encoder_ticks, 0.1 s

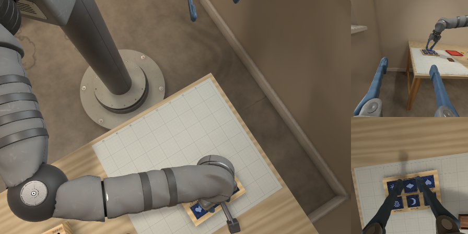R joints 80 58 -97 82 -134 81 49, 613 -481 43, 22 -20 -95, -67 -74 0, 38. L joints 19 55 -50 134 18 -25 -138, 462 52 165, 63 -75 -20, -77 -64 -3, 124. Camera 486 -453 868, -7 22 -97, 97 26 -1
2961,2712,944,2986,528,2967,2611,38,2265,2670,1474,3572,2256,1762,472,124

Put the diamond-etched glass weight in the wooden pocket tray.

2952,2710,944,2983,527,2959,2616,33,2265,2670,1475,3572,2256,1762,472,124
